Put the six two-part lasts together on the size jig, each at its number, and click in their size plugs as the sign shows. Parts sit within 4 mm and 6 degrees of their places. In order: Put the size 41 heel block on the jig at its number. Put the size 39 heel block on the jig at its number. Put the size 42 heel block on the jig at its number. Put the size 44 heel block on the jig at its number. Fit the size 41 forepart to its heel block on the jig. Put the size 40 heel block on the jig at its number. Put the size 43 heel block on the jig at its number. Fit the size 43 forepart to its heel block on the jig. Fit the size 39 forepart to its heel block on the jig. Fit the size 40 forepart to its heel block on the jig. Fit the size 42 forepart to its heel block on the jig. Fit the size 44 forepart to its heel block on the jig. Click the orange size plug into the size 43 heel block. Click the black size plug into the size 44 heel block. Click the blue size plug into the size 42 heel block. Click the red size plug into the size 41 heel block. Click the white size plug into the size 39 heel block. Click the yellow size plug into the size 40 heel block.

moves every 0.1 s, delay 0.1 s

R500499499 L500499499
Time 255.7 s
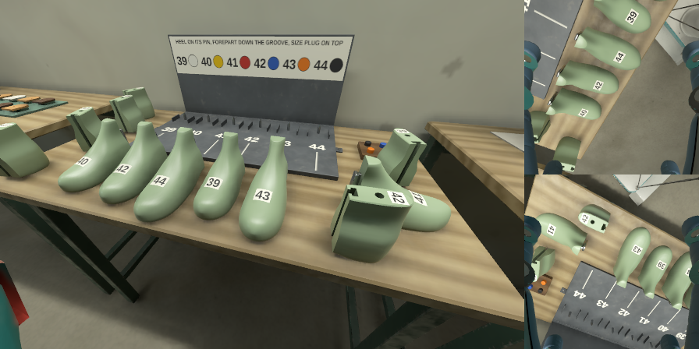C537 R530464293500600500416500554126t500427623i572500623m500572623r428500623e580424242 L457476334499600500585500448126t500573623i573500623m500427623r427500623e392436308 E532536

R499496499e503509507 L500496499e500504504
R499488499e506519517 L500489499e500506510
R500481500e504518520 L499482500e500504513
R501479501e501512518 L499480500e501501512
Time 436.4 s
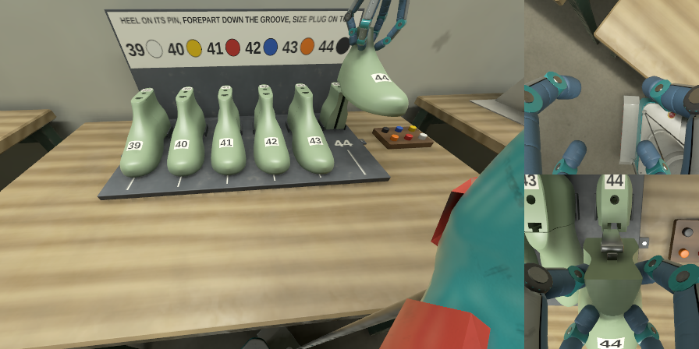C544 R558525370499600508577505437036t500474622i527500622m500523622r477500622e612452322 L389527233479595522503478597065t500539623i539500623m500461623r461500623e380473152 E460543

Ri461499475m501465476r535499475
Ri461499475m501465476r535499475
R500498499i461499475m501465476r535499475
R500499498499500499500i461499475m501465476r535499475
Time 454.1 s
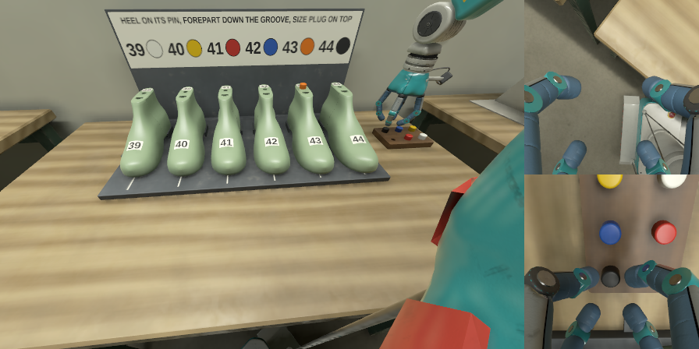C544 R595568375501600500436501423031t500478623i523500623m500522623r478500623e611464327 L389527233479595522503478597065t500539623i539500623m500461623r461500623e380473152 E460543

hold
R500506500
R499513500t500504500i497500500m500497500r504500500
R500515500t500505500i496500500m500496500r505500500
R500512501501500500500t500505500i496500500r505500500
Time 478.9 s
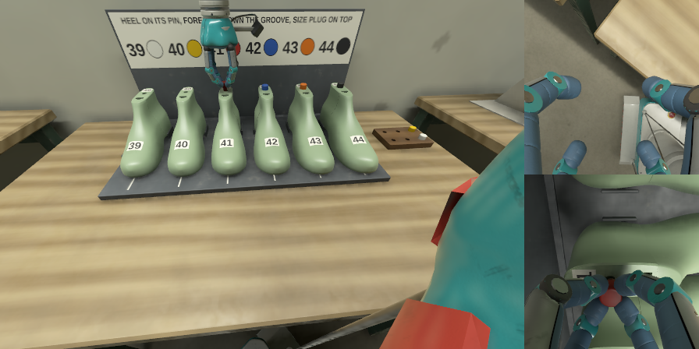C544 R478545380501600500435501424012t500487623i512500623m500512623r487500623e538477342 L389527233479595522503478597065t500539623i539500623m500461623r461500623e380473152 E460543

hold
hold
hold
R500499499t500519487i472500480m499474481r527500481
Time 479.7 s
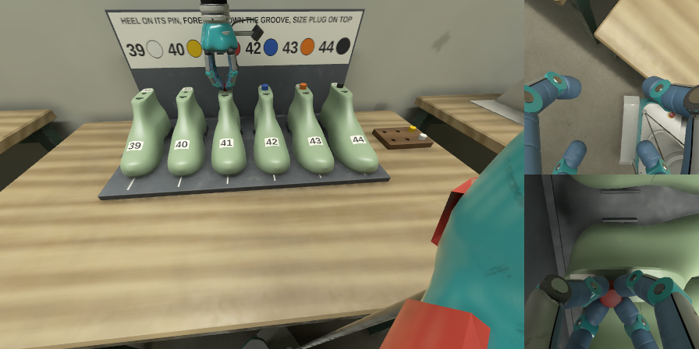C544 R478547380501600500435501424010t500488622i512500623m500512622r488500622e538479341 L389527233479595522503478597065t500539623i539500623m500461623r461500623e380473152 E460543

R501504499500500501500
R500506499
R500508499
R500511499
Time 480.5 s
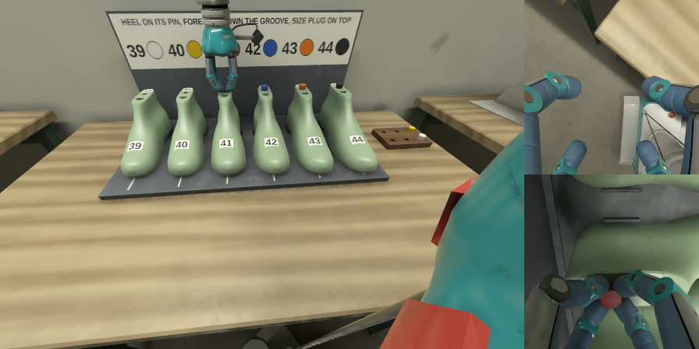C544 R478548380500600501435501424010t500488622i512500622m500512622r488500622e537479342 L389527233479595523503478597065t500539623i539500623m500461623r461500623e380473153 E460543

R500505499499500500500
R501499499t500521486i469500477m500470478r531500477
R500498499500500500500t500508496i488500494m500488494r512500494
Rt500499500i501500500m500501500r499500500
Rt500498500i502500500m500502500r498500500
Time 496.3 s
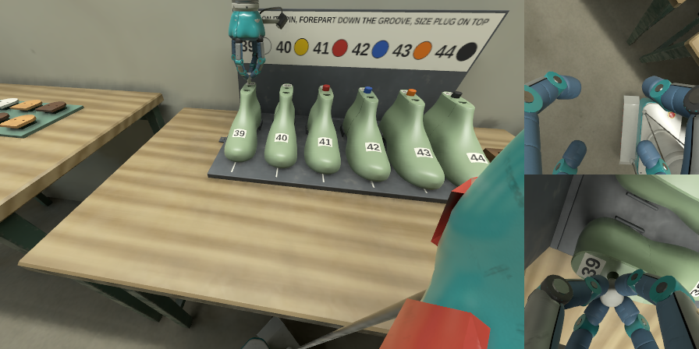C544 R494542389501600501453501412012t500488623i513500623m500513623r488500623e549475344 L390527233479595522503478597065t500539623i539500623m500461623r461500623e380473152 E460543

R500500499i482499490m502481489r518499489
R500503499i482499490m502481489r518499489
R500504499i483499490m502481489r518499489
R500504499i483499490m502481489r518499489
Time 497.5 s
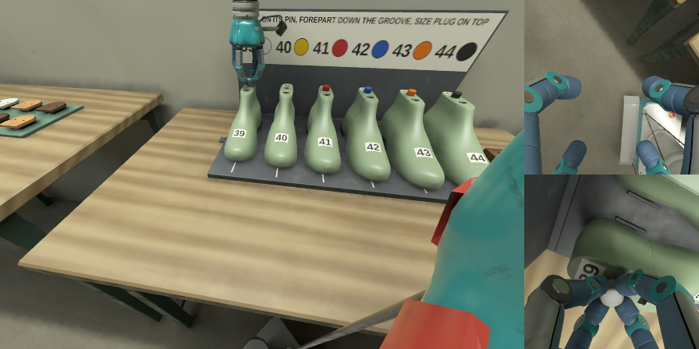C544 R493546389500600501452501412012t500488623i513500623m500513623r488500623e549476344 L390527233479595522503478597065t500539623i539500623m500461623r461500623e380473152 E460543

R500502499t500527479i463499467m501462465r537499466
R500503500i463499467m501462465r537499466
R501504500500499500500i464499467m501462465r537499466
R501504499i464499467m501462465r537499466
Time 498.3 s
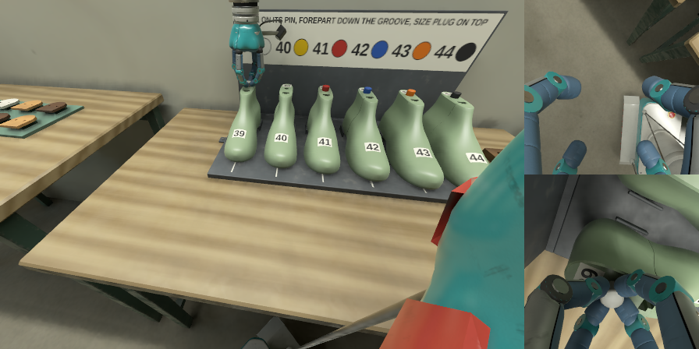C544 R493548389500600501453501412010t500489622i512500622m500512623r488500622e548478344 L389527233479595523503478597065t500539623i539500623m500461623r461500623e380473152 E460543

R500513499
R500513500
hold
hold
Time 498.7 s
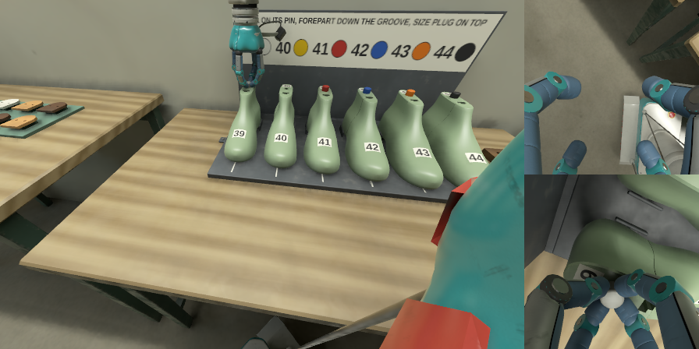C544 R493548389500600501452501412010t500489622i512500622m500512623r489500622e547478345 L390527233479595523503477597065t500539623i539500623m500461623r461500623e380473153 E460543

R500505499
R500499499t500521486i470500478m500469476r530500477
R500498500500500500500t500508496i488500494m500488494r512500494
Rt500499500i501500500m500501500r499500500
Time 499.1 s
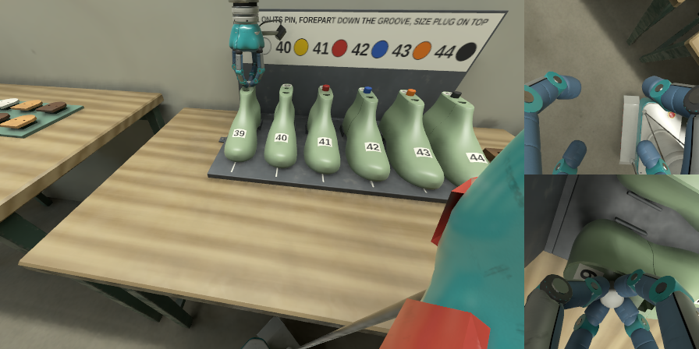C544 R493547388501600500453500412010t500488622i512500622m500512623r488500622e548477344 L390527233479595522503478597065t500539623i539500623m500461623r461500623e380473152 E460543

Rt500498500i502500500m500502500r498500500
Rt500497499i502500499m500502499r498500499
Rt500497499i503500499m500503499r497500499
R500499499
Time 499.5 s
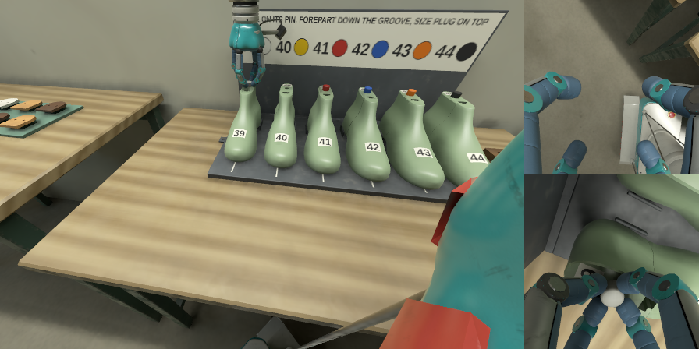C544 R493548389500600500452501412017t500485622i516500622m500515623r485500622e548478344 L390527233479595522503478597065t500539623i539500623m500461623r461500623e380473152 E460543

Rt500499500m500502500
R501496499m500502500r498500500
R502486499t500499501i501500501m500502501r498500501
R505475499t500498501i501500501r498500501
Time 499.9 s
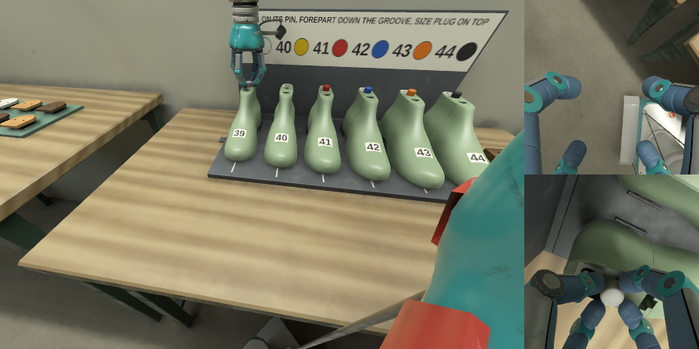C544 R493547388500600500452501412020t500483622i517500622m500517622r483500622e549476344 L390527233479595522503478597065t500539623i539500623m500461623r461500623e380473152 E460543

R517468496500501500500i501500501r498500501
R531468492500502500500t500495501i504500501m500504500r495500501
R544479489500503500500
R551493487500503500500i504500500
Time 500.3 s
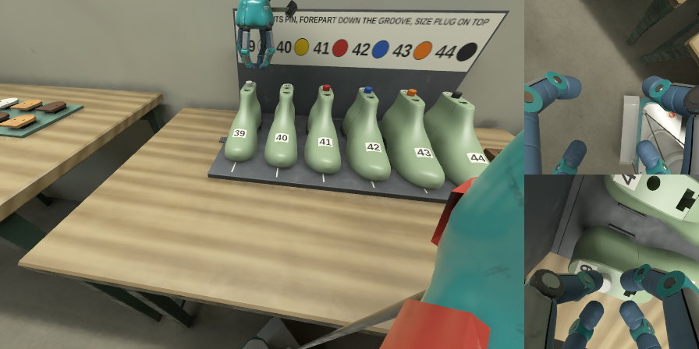C544 R506534386500600501450501413028t500479623i520500623m500521623r479500623e565468345 L390527233479595522503478597065t500539623i539500623m500461623r461500623e380473152 E460543

R553500487499503500500
R552501487499504500500
R552501487500504500500
R554501487500503499500
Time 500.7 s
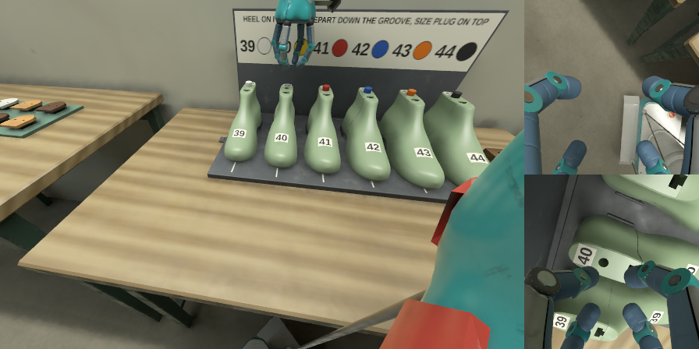C544 R526534381500600501446501416031t500478623i522500623m500522623r477500624e587464340 L390527233479595522503478597065t500539623i539500623m500461623r461500623e380473152 E460543

R553501488499503499500
R552502488499504500500
R552502488500504500500
R552501487500503500500
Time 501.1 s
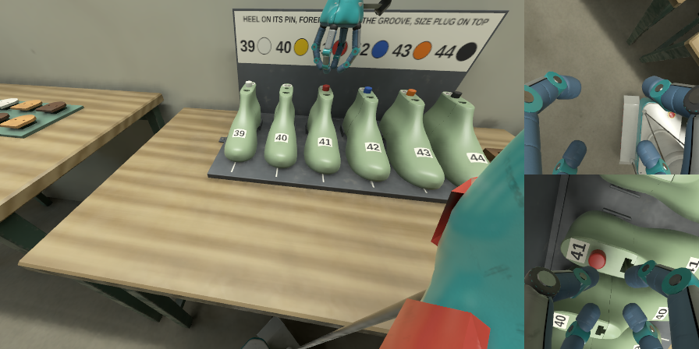C544 R549536375501600501441501419031t500478623i523500623m500522623r477500624e604458330 L390527233479595522503478597065t500539623i539500623m500461623r461500623e380473152 E460543

R553501487499503500500
R552501488499503500500
R553502488500504500500
R553502487500504500500
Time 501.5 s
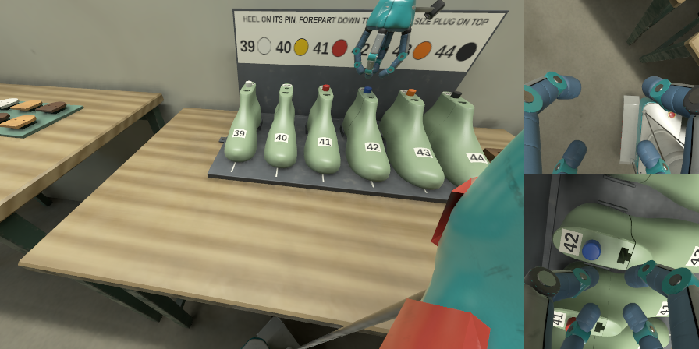C544 R576537369501600500437501423031t500478623i523500623m500522623r477500624e616451318 L390527233479595522503478597065t500539623i539500623m500461623r461500623e380473152 E460543

R552501487500503500500
R552501488500503500500
R553501488500504499500e512489477
R552502488500504499500
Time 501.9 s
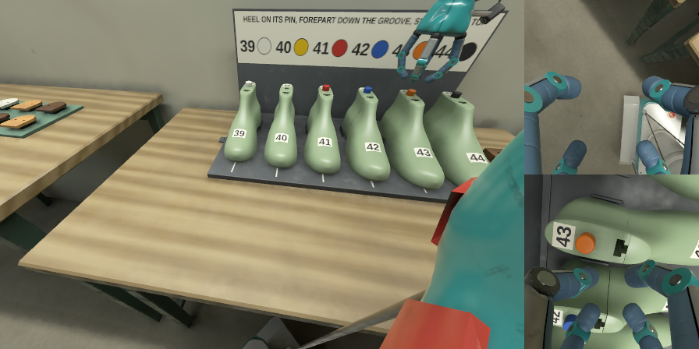C544 R596538364501600500433501426031t500478623i523500623m500522623r477500624e622445308 L390527233479595522503478597065t500539623i539500623m500461623r461500623e380473152 E460543

R551502488500503500500
R552501488500503500500
R552501488500504500500
R553502488500504500500
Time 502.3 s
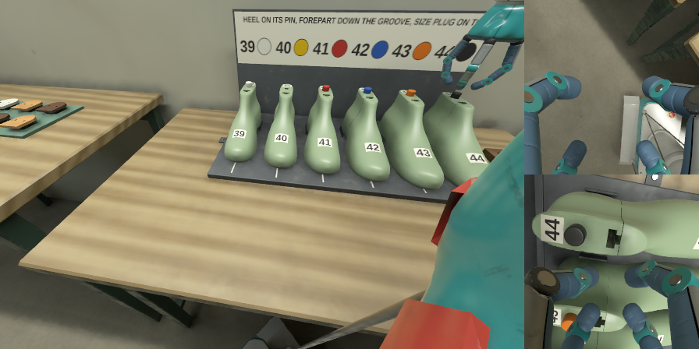C544 R619539359501600500429501429031t500478623i523500623m500522623r477500624e625442301 L390527233479595522503478597065t500539623i539500623m500461623r461500623e380473152 E460543

R553502488500503500500
R552501488500503500500e505504494
R553501488500504499500e505507496
R552503488500504499500
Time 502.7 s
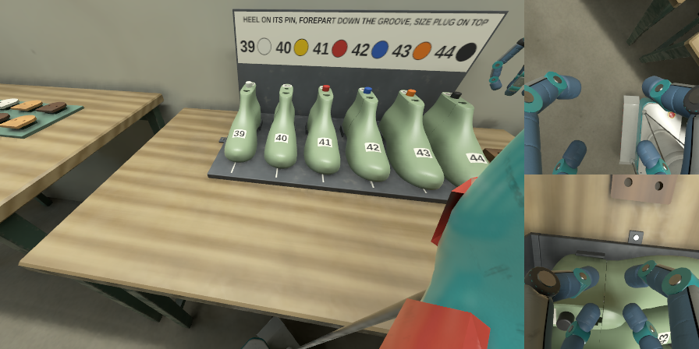C544 R642540353501600500426501433031t500478623i523500623m500522623r477500624e626443298 L390527233479595522503478597065t500539623i539500623m500461623r461500623e380473152 E460543

R552507488500503500500
R549512488500503500500
R537515491500503500500
R527516494
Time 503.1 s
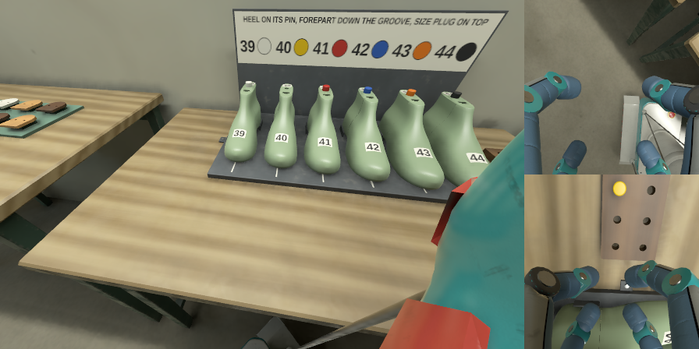C544 R664544348501600499422500437031t500478623i523500623m500522623r477500624e626449304 L390527233479595522503478597065t500539623i539500623m500461623r461500623e380473152 E460543

R522516495500501499500
R521520495500502499500
R519531495
R516540496501501500500
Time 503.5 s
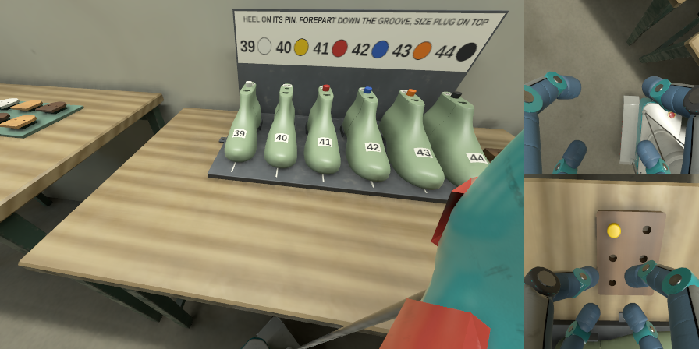C544 R674555346502600499421501439031t500478623i523500623m500522623r477500624e620462318 L390527233479595522503478597065t500539623i539500623m500461623r461500623e380473152 E460543

R510538496501501500500
R505529497
R501516499
Re502503498
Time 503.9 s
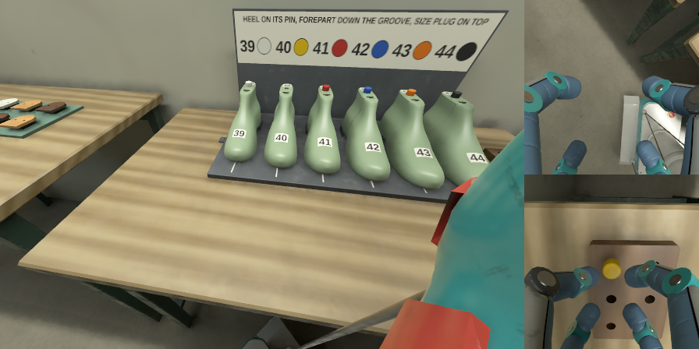C544 R677567345501600499421501439031t500478623i523500623m500522623r477500624e619478320 L390527233479595522503478597065t500539623i539500623m500461623r461500623e380473152 E460543

hold
R501498499
hold
R500500500
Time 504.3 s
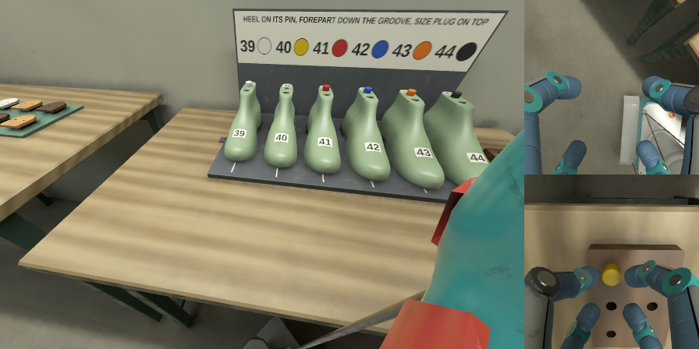C544 R677568345502600500421501439031t500478623i523500623m500522623r477500624e620477319 L390527233479595522503478597065t500539623i539500623m500461623r461500623e380473152 E460543

R500506499500501500500
R501512499t500504500i497500500m500497500r504500500
R501514499t500506500i496500500m500495500r506500500e505515495
R501512500i496500500
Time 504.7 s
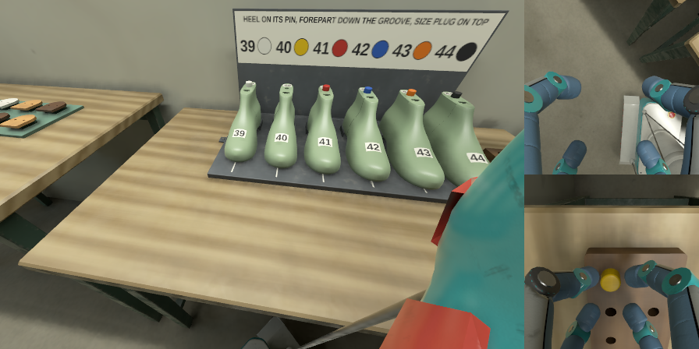C544 R677572345501600500420501440028t500479623i522500623m500521623r479500624e621482318 L390527233479595522503478597065t500539623i539500623m500461623r461500623e380473152 E460543

R501506500t500506500i495500500m500495500r506500500
Rt500506500i495500500m500495500r506500500
Rt500506500i495500500m500495500r506500500
R500499499t500506500i495500500m500495500r507500499
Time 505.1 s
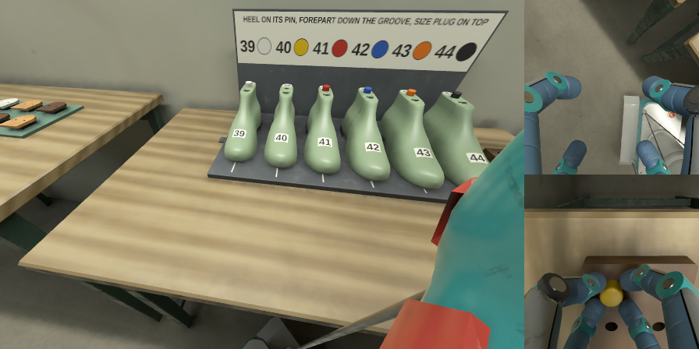C544 R677574345502600500420501440016t500487624i516500623m500516623r485500624e621484318 L390527233479595522503478597065t500539623i539500623m500461623r461500623e380473152 E460543

Rt500501499i495500500m500499499r502500499
Rt500502499i499500500m500497499r503500499
Rt500507496i493500496m500491495r510500495
Rt500512494i487500492m500484492r517500491
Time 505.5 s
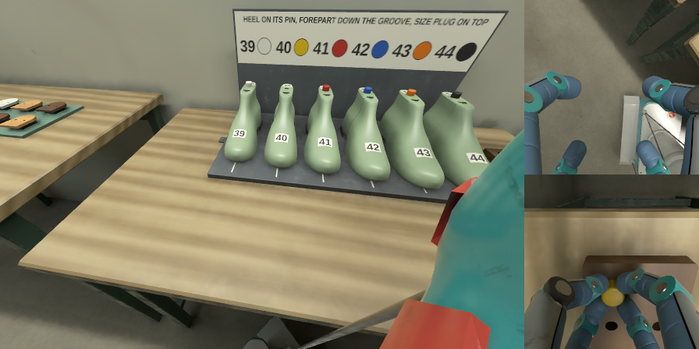C544 R677574345502600500420501440014t500487624i514500624m500515624r486500624e621484318 L390527233479595522503478597065t500539623i539500623m500461623r461500623e380473152 E460543

Ri487500493
Ri488500494m500486493r515500492
R500498500
R500488500
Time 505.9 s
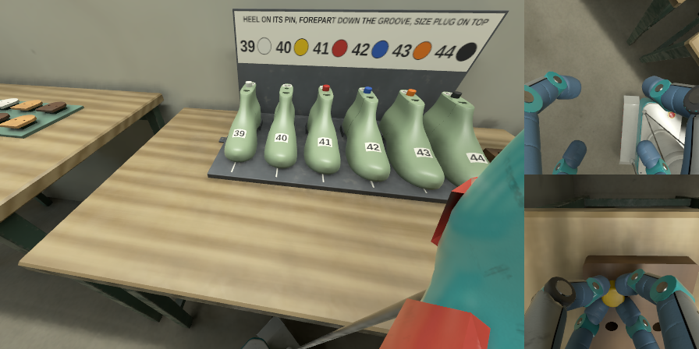C544 R677574345502600500420501440012t500489624i513500623m500514623r488500624e621484318 L390527233479595522503478597065t500539623i539500623m500461623r461500623e380473152 E460543

R499475500e503472499 Le499500500
R495461501e505455496 Le500500499
R489452503e503445493
R478452506
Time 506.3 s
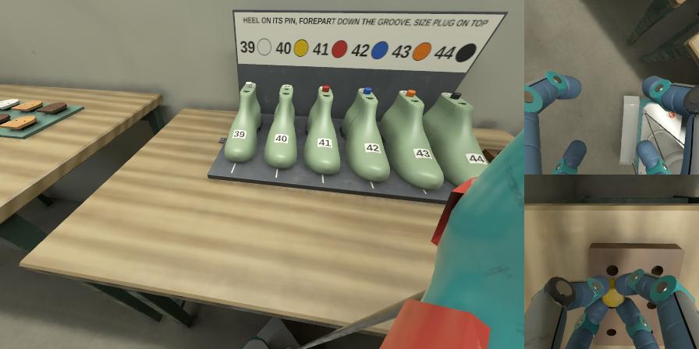C544 R676562345502600500420502440012t500489624i513500623m500514623r488500624e622465316 L389527233479595522503478597065t500539623i539500623m500461623r461500623e380473152 E460543

R470454508t500511494i487500493m500485492r516500491
R462463509499500501500t500510495i488500494m500486493r515500492
R458470510
R454476512t500512494i487500493m500484492r517500491
